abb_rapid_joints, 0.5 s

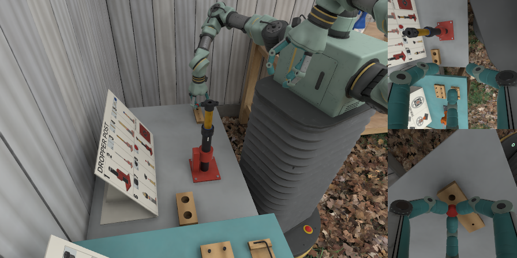R joints 58 91 -96 128 -135 71 109, 251 -443 40, 0 -1 -100, -10 100 -1, 14, tips 0 -16 132, 13 7 132, -12 7 132. L joints 128 25 -70 131 -91 107 -97, 275 42 464, 24 -17 -96, -97 -9 -23, 50, tips 0 33 146, 29 -16 147, -29 -17 146. Torso joints 337. Base. Camera 797 452 799, -38 -65 -66, -87 49 3
T_ROB_R: MoveAbsJ [58.1,91.0,-96.0,127.9,-135.4,71.4,108.6], vmax, fine, tool0;
T_ROB_R: g_MoveTo 14.0;
T_ROB_R: Set_thumb [0.0,-15.9,132.0];
T_ROB_R: Set_index [12.9,7.4,131.9];
T_ROB_R: Set_middle [-12.4,6.8,131.8];
T_ROB_L: MoveAbsJ [127.7,25.4,-69.6,130.9,-91.5,106.9,-96.9], vmax, fine, tool0;
T_ROB_L: g_MoveTo 50.1;
T_ROB_L: Set_thumb [0.0,32.9,146.4];
T_ROB_L: Set_index [28.6,-16.4,146.7];
T_ROB_L: Set_middle [-28.8,-16.7,146.5];
Set_torso [336.6];
Set_base [0.0,0.0,0.0];

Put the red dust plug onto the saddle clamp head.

T_ROB_R: MoveAbsJ [71.7,85.6,-82.6,139.9,-137.0,97.5,110.5], vmax, fine, tool0;
T_ROB_R: g_MoveTo 0.0;
T_ROB_R: Set_thumb [0.0,-14.3,131.5];
T_ROB_R: Set_index [9.7,5.8,130.4];
T_ROB_R: Set_middle [-9.6,5.2,130.5];
T_ROB_L: MoveAbsJ [127.6,25.3,-69.6,131.0,-91.6,106.8,-96.7], vmax, fine, tool0;
T_ROB_L: Set_index [29.3,-16.8,146.3];
T_ROB_L: Set_middle [-28.5,-16.5,146.4];
Set_torso [337.6];
